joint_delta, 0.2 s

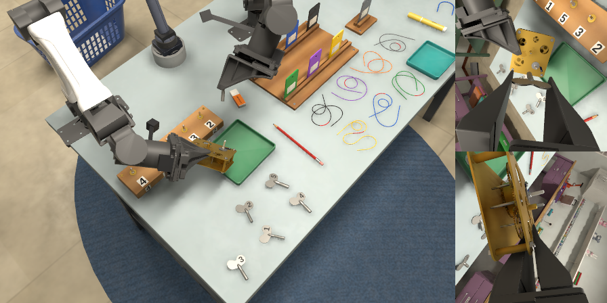R joints -1 0 130 -4 39 26, 422 -161 128, 52 77 -37, -30 57 76, 5. L joints 35 16 78 51 63 75, 362 -53 229, 16 -67 -73, -46 60 -65, 43. Camera 857 -385 898, -44 29 -85, 62 79 -5

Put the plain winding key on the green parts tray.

R489509508470480510495 L500500502501517483490
